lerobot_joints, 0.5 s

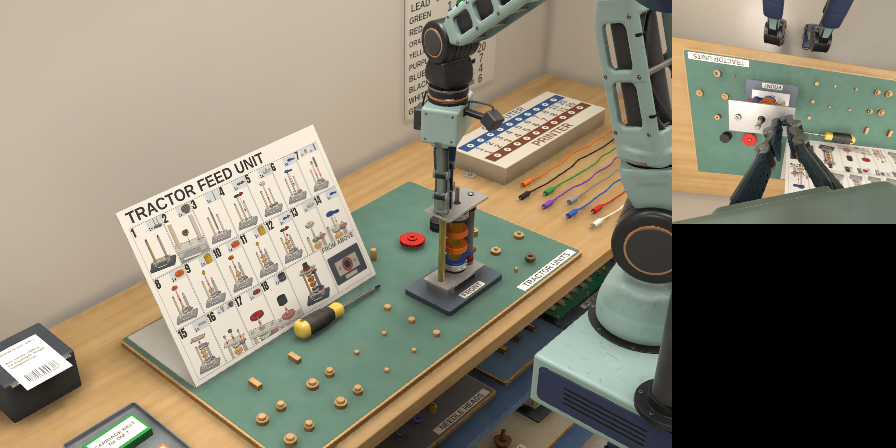R joints -19 10 -28 118 7 52 144, 420 -42 1011, 1 1 -100, -39 92 1, 9. Torso joints 353. Base. Camera -379 981 1748, 62 -60 -52, -71 -70 -4
{"j1.pos": -18.9, "j2.pos": 10.5, "j3.pos": -28.0, "j4.pos": 118.3, "j5.pos": 7.0, "j6.pos": 52.3, "j7.pos": 144.0, "grip.pos": 7, "t1.pos": 353.3, "forward.pos": 0.0, "left.pos": 0.0, "turn_left.pos": 0.0}

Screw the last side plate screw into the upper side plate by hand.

{"j1.pos": -18.8, "j2.pos": 10.4, "j3.pos": -28.0, "j4.pos": 118.3, "j5.pos": 7.1, "j6.pos": 52.3, "j7.pos": 144.7, "grip.pos": 18, "t1.pos": 353.2, "forward.pos": 0.0, "left.pos": 0.0, "turn_left.pos": 0.0}
